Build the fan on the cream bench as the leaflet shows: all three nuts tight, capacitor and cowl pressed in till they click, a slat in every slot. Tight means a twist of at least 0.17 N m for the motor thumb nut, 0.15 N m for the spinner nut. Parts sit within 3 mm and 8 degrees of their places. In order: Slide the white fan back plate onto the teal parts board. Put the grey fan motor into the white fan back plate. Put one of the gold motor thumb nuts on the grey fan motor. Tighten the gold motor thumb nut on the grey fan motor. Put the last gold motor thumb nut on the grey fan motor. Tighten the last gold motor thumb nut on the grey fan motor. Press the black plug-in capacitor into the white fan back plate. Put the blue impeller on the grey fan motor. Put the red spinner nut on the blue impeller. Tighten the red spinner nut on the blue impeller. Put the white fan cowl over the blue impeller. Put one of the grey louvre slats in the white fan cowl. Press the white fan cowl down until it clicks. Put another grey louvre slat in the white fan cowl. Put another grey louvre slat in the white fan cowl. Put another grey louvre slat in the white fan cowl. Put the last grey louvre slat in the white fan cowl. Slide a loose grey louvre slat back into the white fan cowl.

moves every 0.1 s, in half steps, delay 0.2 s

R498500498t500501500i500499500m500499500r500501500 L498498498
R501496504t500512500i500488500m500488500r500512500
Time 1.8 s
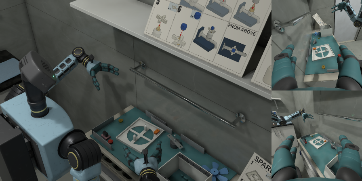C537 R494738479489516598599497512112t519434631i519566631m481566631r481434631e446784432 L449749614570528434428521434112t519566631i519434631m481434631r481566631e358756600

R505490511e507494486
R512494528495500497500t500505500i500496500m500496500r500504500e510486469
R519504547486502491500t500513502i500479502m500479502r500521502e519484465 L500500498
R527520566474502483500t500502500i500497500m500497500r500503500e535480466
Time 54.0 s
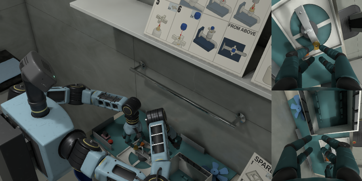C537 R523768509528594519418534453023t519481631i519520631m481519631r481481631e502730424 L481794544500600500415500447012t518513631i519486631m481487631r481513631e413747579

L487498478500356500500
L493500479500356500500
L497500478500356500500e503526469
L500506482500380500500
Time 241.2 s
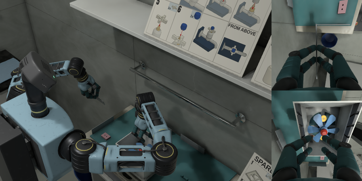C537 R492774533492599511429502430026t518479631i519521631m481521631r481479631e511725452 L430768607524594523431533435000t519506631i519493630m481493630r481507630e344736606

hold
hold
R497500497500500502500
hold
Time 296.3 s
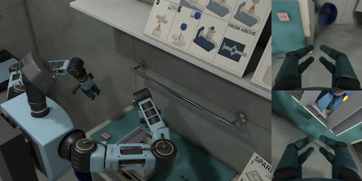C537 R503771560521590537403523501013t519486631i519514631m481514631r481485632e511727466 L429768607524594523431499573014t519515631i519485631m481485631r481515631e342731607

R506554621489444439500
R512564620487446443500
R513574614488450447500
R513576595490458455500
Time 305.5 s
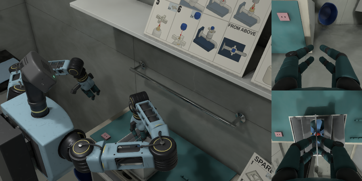C537 R491770529500600508568506427000t518493630i519507631m481508630r481494630e511714451 L429768607524594523431500573014t519515631i519485631m481485631r481515631e342731607

R496506499498502490500
R497510497
R497512497502500498500t500514493m500478487r500521488
R497510497
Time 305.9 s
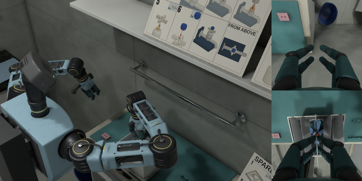C537 R491771529505600506568501426000t518493630i519507631m481508630r481494630e511713452 L429768607524594523431500573014t519515631i519485631m481485631r481515631e342731607

R495508495
R495506495498500500500
R497506497497500503500
R500506500495500505500
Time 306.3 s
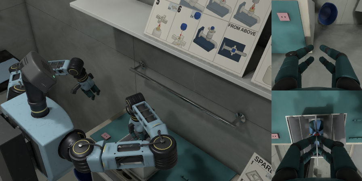C537 R490773528505600506568501427000t518493630i519506631m481508630r481494630e511714452 L429768607524594523431500573014t519515631i519485631m481485631r481515631e342731607

R500508500493500508500
R500510500
R502512500495500505500
R500512500
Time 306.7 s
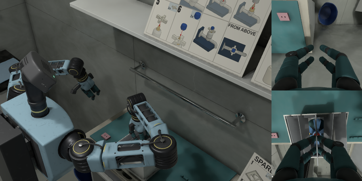C537 R491774529502600503568501427000t518493630i519506631m481508630r481494630e511715454 L429768607524594523431500573014t519515631i519485631m481485631r481515631e342731607

R500512500
R500512500
R500512498
R500510498
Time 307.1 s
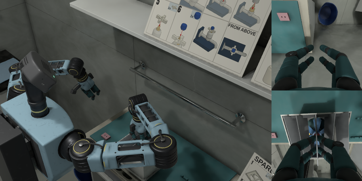C537 R491776529501600501568501427000t518493630i519506631m481508630r481494630e511716454 L429768607524594523431500573014t519515631i519485631m481485631r481515631e342731607

R500510498
hold
hold
hold
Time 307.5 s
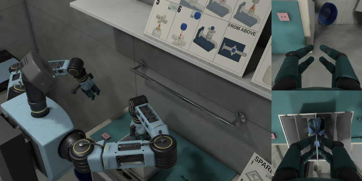C537 R491778529501600502568501427000t518493630i519506631m481508630r481494630e511716455 L429768607524594523431500573014t519515631i519485631m481485631r481515631e342731607

hold
Rt500507497i500488495m500488495r500511495
Rt500499500i500499500m500501500r500501500
Rt500498500i500502500m500502500r500498500
Rt500496500i500504500m500504500r500496500
Rt500495500i500506500m500505500r500494500
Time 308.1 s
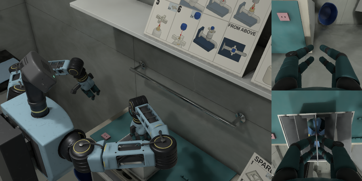C537 R491778529501600502568501427001t518491631i519508632m481510631r481493631e511716455 L429768607524594523431500573014t519515631i519485631m481485631r481515631e342731607

Ri500506499m500505500r500494500
Ri500504499m500502500
Ri500501500
Rt500499500
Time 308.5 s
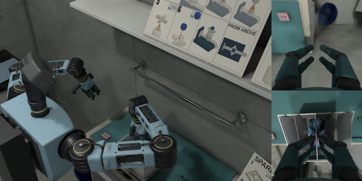C537 R491778529501600502568501427011t518487631i519514631m481514631r481487631e511716455 L429768607524594523431500573014t519515631i519485631m481485631r481515631e342731607

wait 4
R498500498
hold
hold
R498488498t500499500i500502500m500501500r500499500
R500474498
R507458492505498503500r500499500
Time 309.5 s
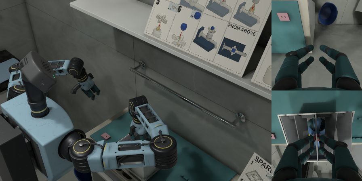C537 R491778529501600502568501427013t518485631i519514631m481514631r481486631e511716455 L429768607524594523431500573014t519515631i519485631m481485631r481515631e342731607

R517452484512498508500
R540458467521494520500
R559470450530492534500
R566480445531490546500
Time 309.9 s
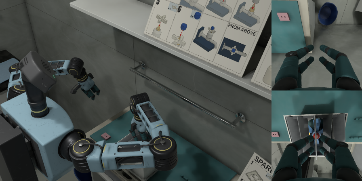C537 R493771527496600507569507428015t518485631i519516631m481515631r481485631e511715448 L429768607524594523431500573014t519515631i519485631m481485631r481515631e342731607

R562486445530490551500
R551490452523490548500
R540496460517492541500
R526504472511494532500
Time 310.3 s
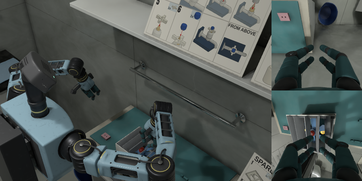C537 R503768519469593522567537435015t518485631i519516631m481515631r481485631e507719431 L429768607524594523431500573014t519515631i519485631m481485631r481515631e342731607

R516512480507496523500
hold
hold
hold
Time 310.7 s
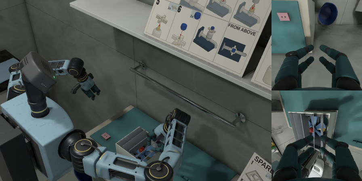C537 R506769515455586525562550439015t518485631i519516631m481515631r481485631e506721429 L429768607524594523431500573014t519515631i519485631m481485631r481515631e342731607

hold
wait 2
R494502491502498502500
R488508484503496505500
R485520481503494505500
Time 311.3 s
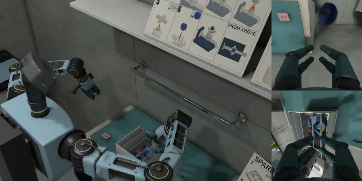C537 R506770515454585525561551440015t518485631i519516631m481515631r481485631e505721428 L429768607524594523431500573014t519515631i519485631m481485631r481515631e342731607

R487530480503496505500
R491532486
R494528491
R497518497
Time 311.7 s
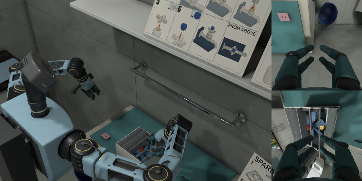C537 R504774512451583526561554442015t518485631i519516631m481515631r481485631e504722426 L429768607524594523431500573014t519515631i519485631m481485631r481515631e342731607

hold
hold
hold
hold
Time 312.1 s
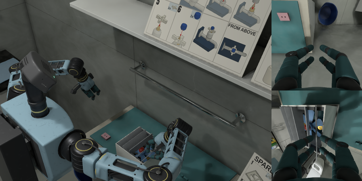C537 R504776511451583526561554442015t518485631i519516631m481515631r481485631e504722426 L429768607524594523431500573014t519515631i519485631m481485631r481515631e342731607

Rt500504500i500495500m500496500r500505500
hold
Rt500504500i500495500m500496500r500505500
Rt500504500i500500499m500495500r500505500
Rt500504500i500500499r500505500
Rt500504500m500495500r500503500
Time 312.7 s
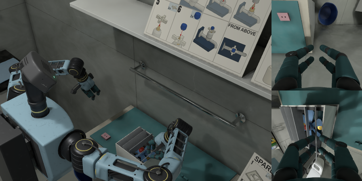C537 R504776511451583526561554442009t518489631i519514632m481511631r481490631e504722426 L430768607524594523431499573014t519515631i519485631m481485631r481515631e342731607

Rt500499500m500495500r500499500
Rt500503498i500494498m500494497r500506497
Rt500509496i500485494m500486493r500516493
Rt500515493i500478489m500480488r500524487
